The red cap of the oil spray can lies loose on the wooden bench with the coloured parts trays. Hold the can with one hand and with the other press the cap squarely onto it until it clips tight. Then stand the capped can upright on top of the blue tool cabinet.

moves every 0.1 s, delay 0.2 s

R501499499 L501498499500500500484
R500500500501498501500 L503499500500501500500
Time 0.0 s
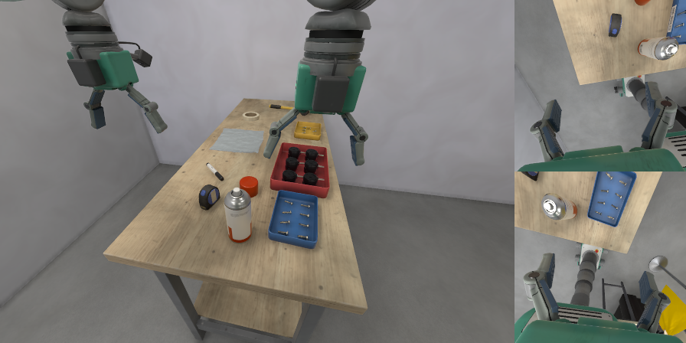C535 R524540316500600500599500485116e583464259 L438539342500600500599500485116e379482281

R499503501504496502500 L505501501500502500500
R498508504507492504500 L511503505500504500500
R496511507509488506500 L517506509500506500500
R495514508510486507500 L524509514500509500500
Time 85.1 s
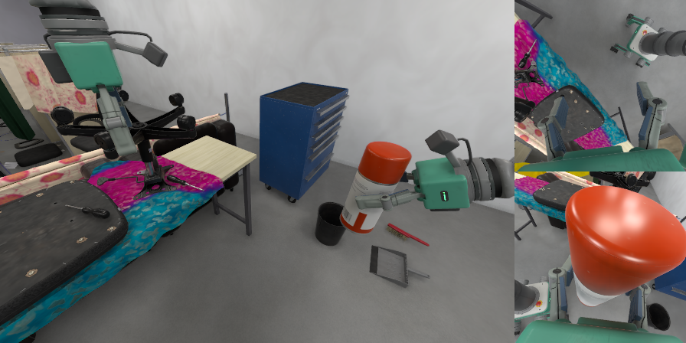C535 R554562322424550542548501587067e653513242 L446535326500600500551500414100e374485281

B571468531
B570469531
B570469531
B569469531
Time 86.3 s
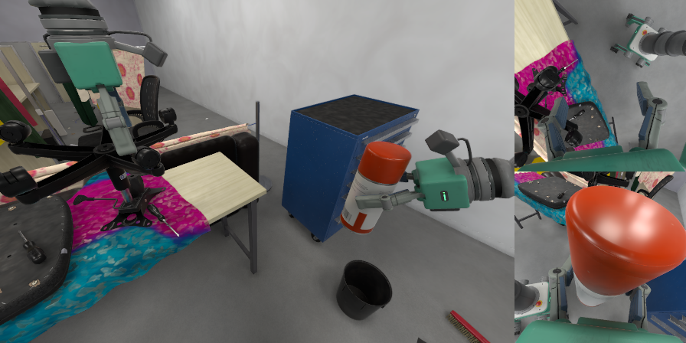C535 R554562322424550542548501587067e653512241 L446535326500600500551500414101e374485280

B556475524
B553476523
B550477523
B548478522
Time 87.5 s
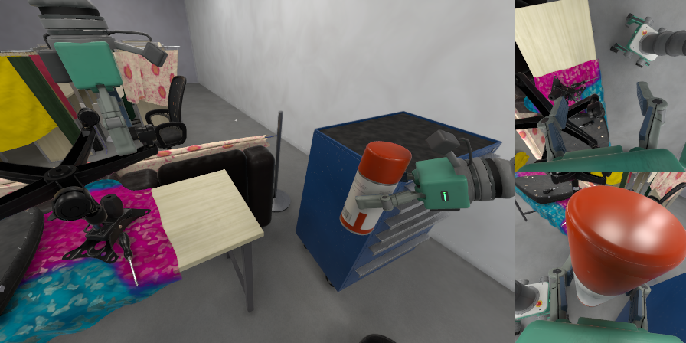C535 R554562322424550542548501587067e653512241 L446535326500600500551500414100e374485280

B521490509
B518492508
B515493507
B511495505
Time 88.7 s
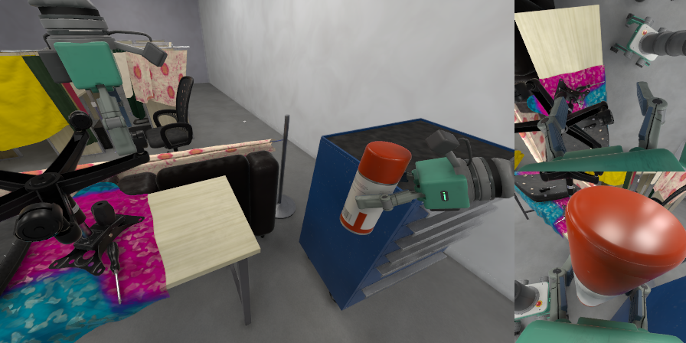C535 R555562323424550542549501587067e654513242 L446535326500600500551500414100e374485281

R537498532500511500500
R540498535500512499500
R541498536500512499500
R541498536501512500500
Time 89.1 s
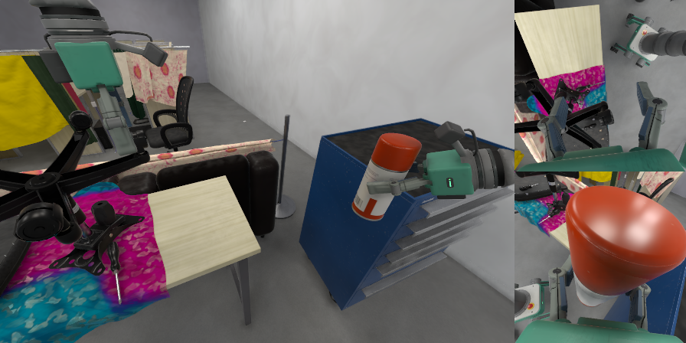C535 R570562336431550552561501580067e655515240 L446535326500600500551500414101e374485281

R541499535501512500500
R542498535500513499500
R541497536500513499500
R540496536500512500500
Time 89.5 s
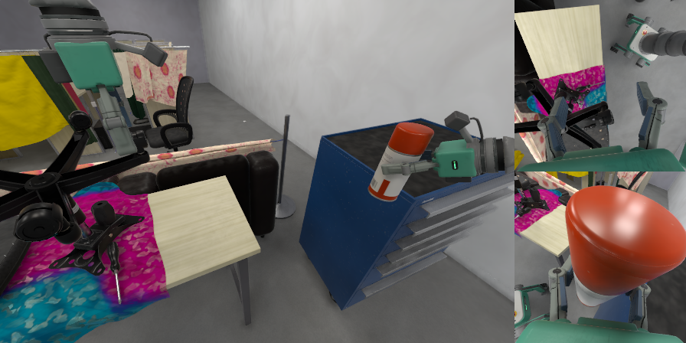C535 R585563350439550562572500570067e655516242 L446535326500600500551500414100e374485280

R540497536500512500500
R540497536501512499500
R540497536501512499500
R540499535500511500500
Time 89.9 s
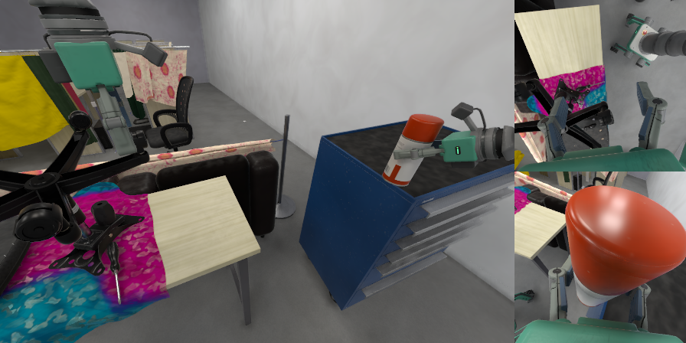C535 R603564366451550572583501556067e653517247 L446535326500600500551500414100e374485280

R539502535500511500500
R538506534501512499500
R533512530501513499500
R527517524501512499500
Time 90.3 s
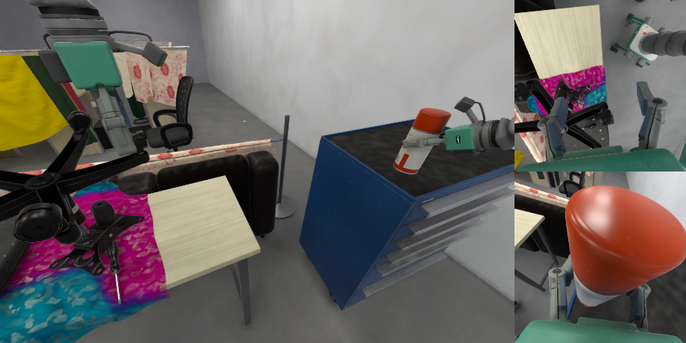C535 R622566382464550578591501541067e649520256 L446535326500600500551500414100e374485280

R515518514500507500500
R505515505500503500500
R499511499
R498507498
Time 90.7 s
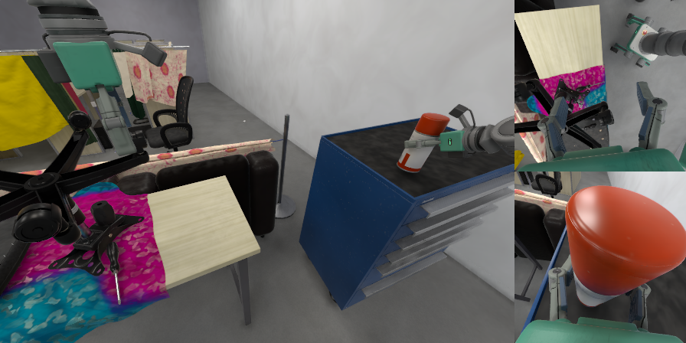C535 R634574392476550583596500527067e645525264 L446535326500600500551500414100e374485280

R498504498
R498504498
R498505498
R498505498
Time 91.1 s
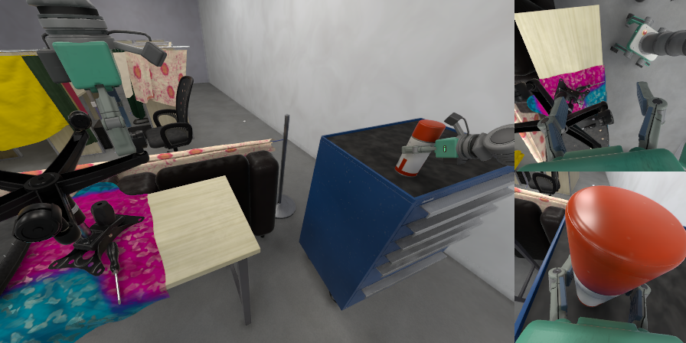C535 R635579393477550584596500526067e645528265 L446535326500600500551500414101e374485280

hold
hold
R498501498
R498500498499500500540
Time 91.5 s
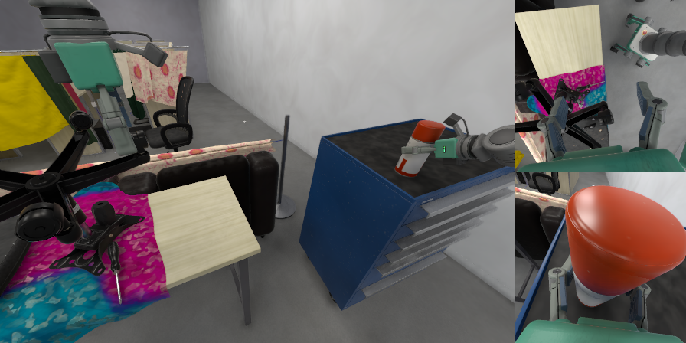C535 R635579393477550584596499526067e645528266 L446535326500600500551500414100e374485281

R498499498499500500540
R498499498499500500540
R498499498499500500540
R499498499500500500526
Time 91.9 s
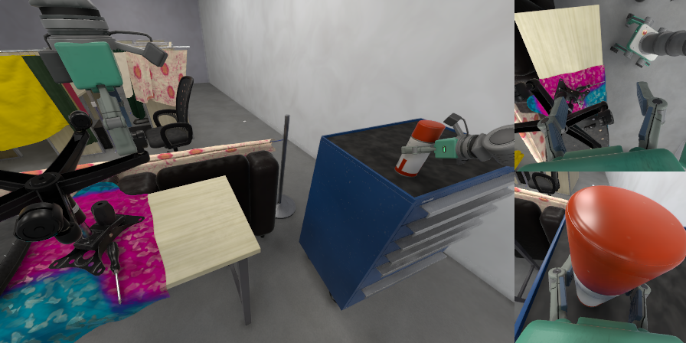C535 R634579393477550584596499526072e645528265 L446535326500600500551500414100e374485280

hold
R500497498
R500494494
R501490487
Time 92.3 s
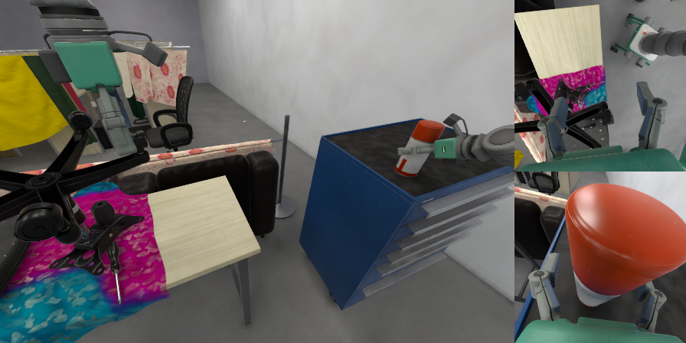C535 R634579393477550584596500526108e645528266 L446535326500600500551500414101e374485280

R504483477
R508476468
R510471460e516482464
R510470458e515483460
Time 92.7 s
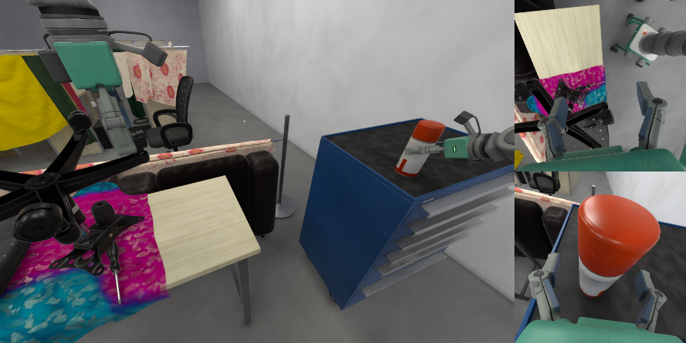C535 R636574386478550584597500526108e647524260 L446535326500600500551500414100e374485280

R510471459e513486462
R508474464
R505481473
R503487484
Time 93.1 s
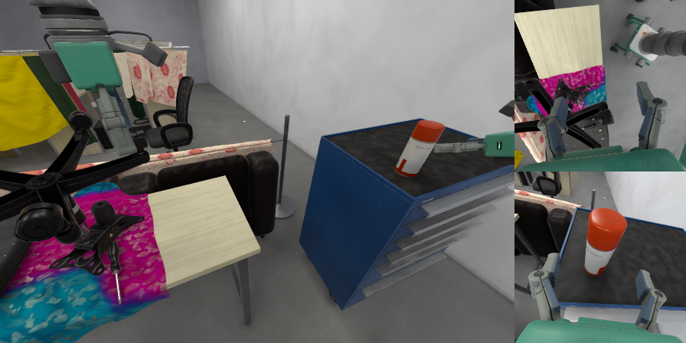C535 R641563370478550584597500526108e654516243 L446535326500600500551500414101e374485281

R501493493
R499497497
hold
hold
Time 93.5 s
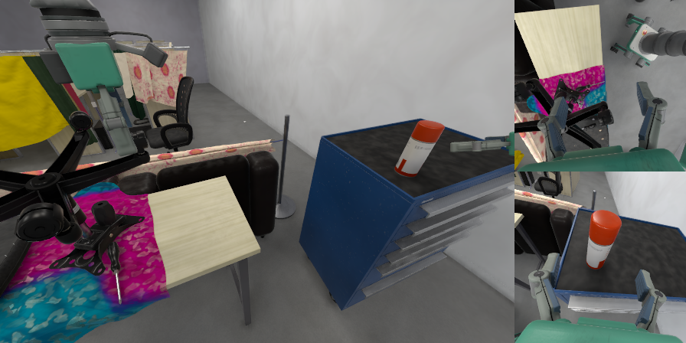C535 R642559364477550584596500526108e656514235 L446535326500600500551500414100e374485281

hold
hold
R498497500
hold
R498497500
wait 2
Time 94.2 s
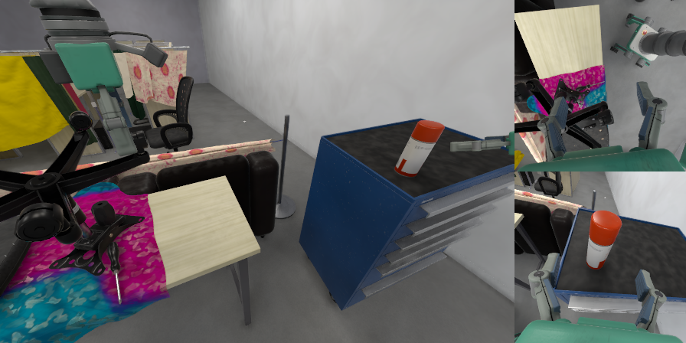C535 R642559364477550584596500526108e656514235 L446535326500600500551500414101e374485281

hold
hold
hold
hold
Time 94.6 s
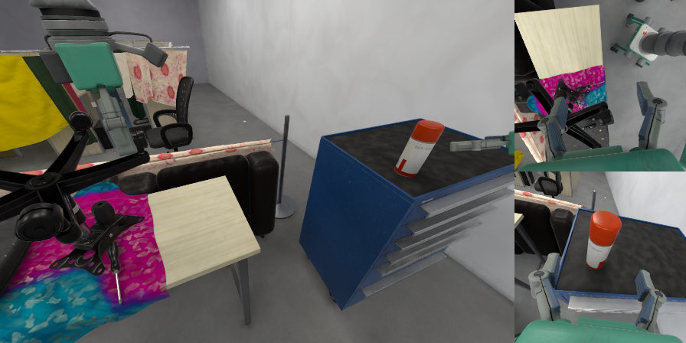C535 R642559364477550584596500526108e656514236 L446535326500600500551500414101e374485281

hold
hold
hold
hold
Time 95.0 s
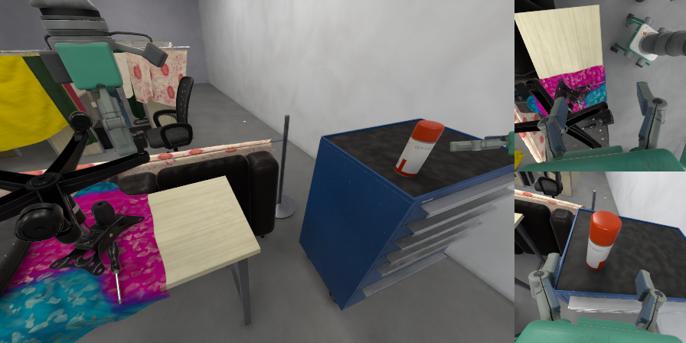C535 R642559364477550584596500526108e656514236 L446535326500600500551500414101e374485281

done
